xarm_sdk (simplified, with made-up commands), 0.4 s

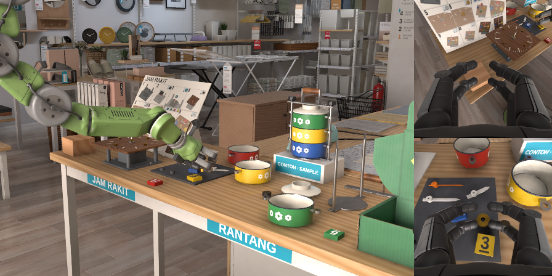R 604 -393 42, 76 -14 -64, -19 -98 0, 15, tips 18 -15 131, 18 15 131, -18 17 132, -18 -18 132. L 559 204 197, 53 -58 -62, -74 -67 0, 21, tips 18 18 147, 18 -18 147, -18 -18 147, -18 18 147. Base. Camera -661 -1199 462, 82 52 -22, 54 -84 0
right.set_servo_cartesian([603.6, -393.3, 41.8, -179.7, -50.5, -11.0])
right.set_gripper_position(99)
right.move_thumb(18.4, -15.5, 130.8)
right.move_index(18.4, 15.1, 130.9)
right.move_middle(-18.4, 16.9, 131.6)
right.move_ring(-18.4, -17.6, 132.0)
left.set_servo_cartesian([559.3, 204.1, 196.7, 179.8, -51.9, -47.8])
left.set_gripper_position(140)
left.move_thumb(18.5, 18.4, 146.7)
left.move_index(18.4, -18.3, 146.5)
left.move_middle(-18.4, -18.1, 146.7)
left.move_ring(-18.4, 17.9, 146.5)
base.move(0.0, 0.0, 0.0)

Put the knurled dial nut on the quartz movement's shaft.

right.set_servo_cartesian([610.1, -305.3, 73.2, -180.0, -50.4, 5.8])
right.set_gripper_position(100)
right.move_thumb(18.4, -15.7, 130.2)
right.move_index(18.4, 15.3, 131.0)
right.move_middle(-18.4, 13.3, 130.1)
right.move_ring(-18.4, -12.6, 129.5)
left.set_servo_cartesian([559.0, 204.4, 196.8, 179.8, -51.9, -47.7])
left.set_gripper_position(143)
left.move_thumb(18.5, 18.0, 146.0)
left.move_index(18.4, -18.8, 146.0)
left.move_middle(-18.4, -18.5, 146.2)
left.move_ring(-18.4, 17.7, 146.1)
base.move(-0.1, -0.1, 0.0)
